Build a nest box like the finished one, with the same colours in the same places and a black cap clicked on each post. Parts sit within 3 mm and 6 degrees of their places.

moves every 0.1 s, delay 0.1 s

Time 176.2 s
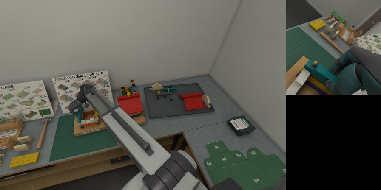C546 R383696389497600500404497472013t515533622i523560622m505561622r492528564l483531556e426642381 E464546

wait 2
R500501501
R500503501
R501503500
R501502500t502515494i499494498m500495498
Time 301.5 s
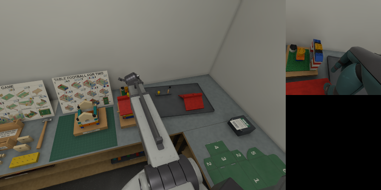C546 R484679436488599506539500592013t515525622i515570623m506536586r491531578l482532570e487627382 E464546

R547513521502511503500
R546513522502511503500
R546514522502511503500
R545515523502511503500
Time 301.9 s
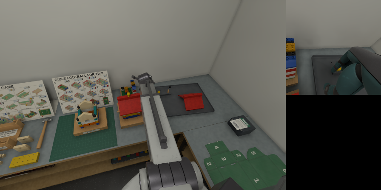C546 R504684446483598510553500585013t515525622i515570623m506536586r491531578l482532570e502632389 E464546

R545515524502511503500
R544515525503511502500
R543516525503511502500
R542517527503511502500
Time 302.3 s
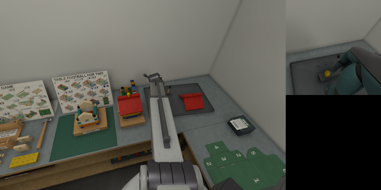C546 R524691456481597517567500575013t515525622i515570623m506536586r491531578l482532570e516639399 E464546

R541517528503511502500
R540518528503511502500
R539518529503512502500
R537519530504512502500
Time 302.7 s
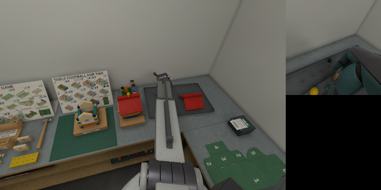C546 R543699469480595524578501562013t515525622i515570623m506536586r491531578l482532570e529646411 E464546

R535521531504512502500
R533523532504512501500
R529524532504512501500
R522525526504510501500
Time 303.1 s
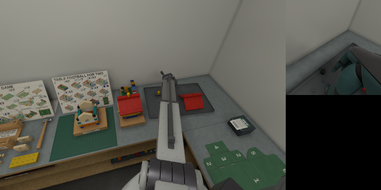C546 R559708482482593533588501547013t515525622i515570623m506536586r491531578l482532570e540656424 E464546

R513523520503506500500
R505517512501503500500
R501512505
hold
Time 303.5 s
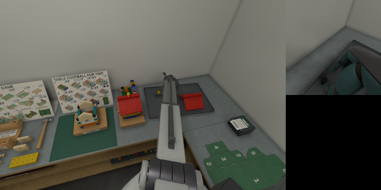C546 R565717490483591537592501540013t515525622i515570623m506536586r491531578l482532570e544665433 E464546

R499501501
hold
R499500500
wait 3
R498500500
hold
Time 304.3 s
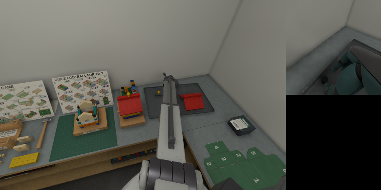C546 R565718490484591537592500540013t515525622i515570623m506536586r491531578l482532570e544667434 E464546

hold
hold
R498502504
R497506508
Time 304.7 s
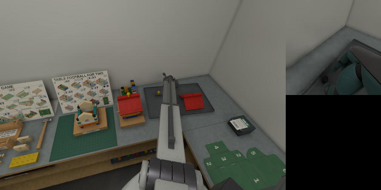C546 R564718490484591537592500540013t515525622i515570623m506536586r491531578l482532570e544667434 E464546

R497511508500501500500
R498515505t500502500i500501500
R499514503t500505500i500497500
R499510501t500509500i500494500
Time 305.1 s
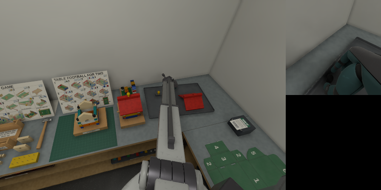C546 R563724493484591537592500539012t515526622i515570623m506536586r491531578l482532570e543671437 E464546

R499505500t500505500i501491499
Rt499504500i500496500
Rt499504500i500498500
hold
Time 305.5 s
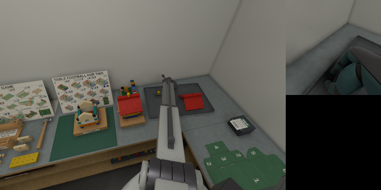C546 R563725493484591537592501539003t516531622i516563622m506536586r491531578l482532570e543673437 E464546

Ri500497500
Rt499503499
Rt500508497i501493499m501499497r500499496l501500498
Ri501494499m501498496l501499496
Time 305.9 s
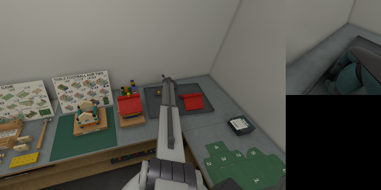C546 R563725493484591537592501539002t516532623i516562622m506536586r491531578l482532570e543673437 E464546

R500501501t500509497i501494498m501498496r500499496
R500499500i501494499m500498496r500499496l501499496
R500495500t499508498m500498496r500499496l501500496
R500493501t500505499i501495499m500499496r500499496
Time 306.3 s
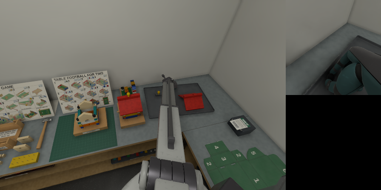C546 R563725493484591537592501539000t516534622i516563622m507534581r491530574l483531565e543673437 E464546

R499495500r500499496
R499498500m500501498r500500497l501500500
Rt501506498i500496499
hold
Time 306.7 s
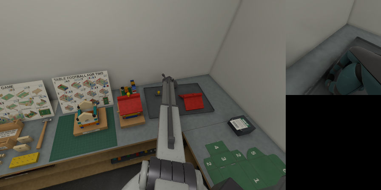C546 R563723493484591537592500539000t515533622i516562622m507533578r491529570l483531562e543671437 E464546

R499498500
R498494500
R496488498500499500500
R488481493500496500500
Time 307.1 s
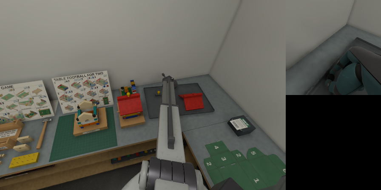C546 R563722493484591537592500539000t515533622i516562622m507534577r492529570l483531562e543670437 E464546

R478476488500492499500
R469474483500490499500
R463476480499490500500
R459479478499490500500
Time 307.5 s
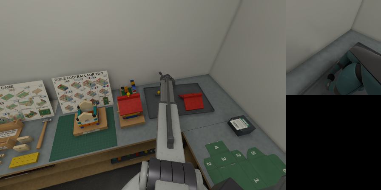C546 R552711486480592535587500550000t515533622i516562622m507534577r492529570l483531562e538661430 E464546

R458480477499490500500
R457481476498490500500
R457483476498491500500t502507498i501495499
R457483476499491501500r500500498
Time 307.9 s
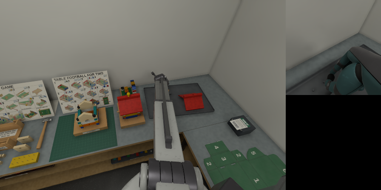C546 R534702476476592530578500562000t515533622i516562622m507534577r492529570l483531562e526653418 E464546

R457483476499491501500t502508498i501493499m500500499r500500497
R457484476498491500500m500499498l500500499
R457485476498490500500m500499497r500500497
R457485476498490501500r500500497
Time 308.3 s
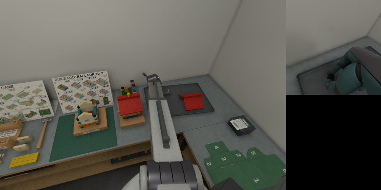C546 R515695464473593525569501572000t517534622i516562622m507533576r492529569l483531561e514645407 E464546

R457484476499491501500
R456485477499491501500
R456486477499491501500
R456486477499491501500
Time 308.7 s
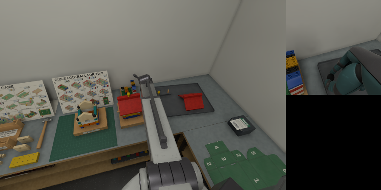C546 R496688453469593519559503581000t517533622i516562622m507533574r492529568l483531560e503639396 E464546

R456486476499491501500
R456487476500491501500
R456488477500491501500
R456488478500490501500
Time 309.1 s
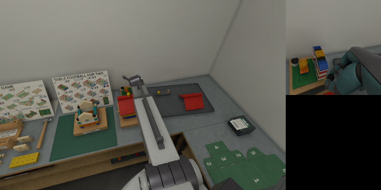C546 R476682442466593515547503588000t517533622i516561622m507533574r492529568l483531560e491634386 E464546

R456489478500490501500
R455490477500491501500
R454491478501491502500
R454492479501490502500
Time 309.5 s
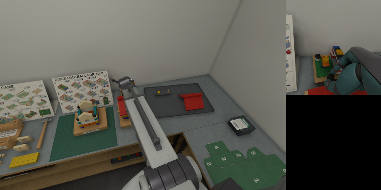C546 R456677431464593510534503594000t517533622i516561622m507533574r492529568l483531560e479630377 E464546

R454494479501489501500
R454496479501490501500
R453499480501490501500
R452502481500489501500
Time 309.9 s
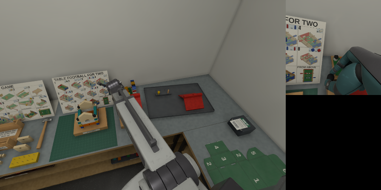C546 R436674421461592507520501598000t517533622i516561622m507533574r492529568l483531560e467628369 E464546

R452506483500489501500
R454512485501489501500
R458518488500489501500
R468521492500493501500
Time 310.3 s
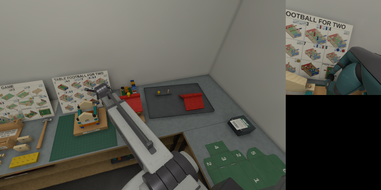C546 R415678413460592501503500600000t517533622i516561622m507533574r492529568l483531560e454630365 E464546

R480523496500496501500
R490519499t500507498i501495499r500500498
R497513501t499506498i500496499m500500501l501500501
R499506501m500501502r499500500l501500502
